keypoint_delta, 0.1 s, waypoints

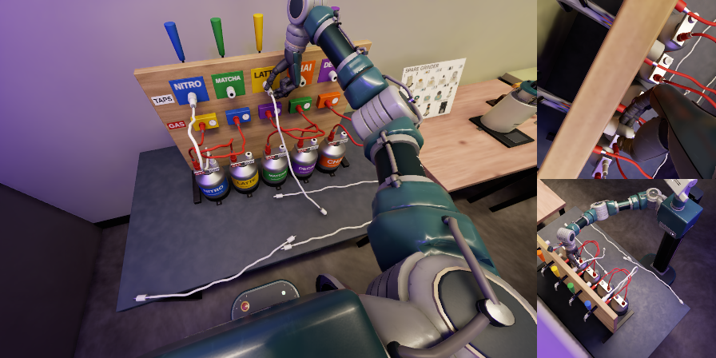R 7 331 579, -76 65 -8, 64 76 10, 16, tips 11 32 124, 21 62 126, 8 64 126, -10 43 56, -22 42 51. Base. Head -16 56. Camera 720, 0 83 56, 100 0 0

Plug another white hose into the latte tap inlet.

R500500499497497500503504501t500499500i499501500m500501500r500500500l501499501 B500500501
